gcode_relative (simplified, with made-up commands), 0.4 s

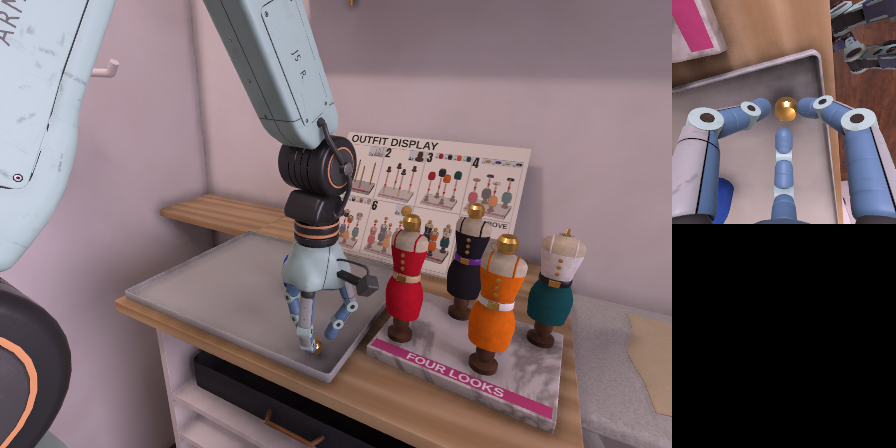R 309 -163 38, -1 0 -100, -42 91 1, 28, tips 0 -22 146, 20 11 146, -18 11 146. Base. Camera -143 -244 385, 93 11 -36, 13 -99 3

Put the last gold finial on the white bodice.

G91 G1 X0.1 Y-0.2 Z-13.5 A0.1 B-0.4 C0.8 S30.0
